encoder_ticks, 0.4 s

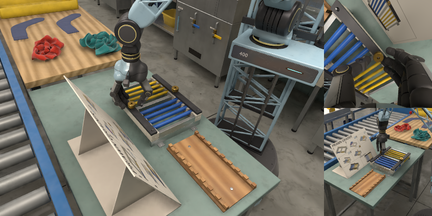R joints 4 41 -34 110 35 39 3, 598 -307 860, -1 0 -100, 48 -88 0, 38, tips 0 -32 176, 30 29 178, 0 29 178, -30 29 178. Torso joints 482. Base. Camera 1130 180 1415, -65 -42 -63, -58 81 5
2089,2518,1665,3303,2446,2493,2079,38,0,-32,176,30,29,178,0,29,178,-30,29,178,482,0,0,2048

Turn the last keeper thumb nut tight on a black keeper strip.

2193,2491,1795,3293,2318,2458,1640,38,0,-32,176,30,29,178,0,30,178,-30,29,178,483,0,0,2048
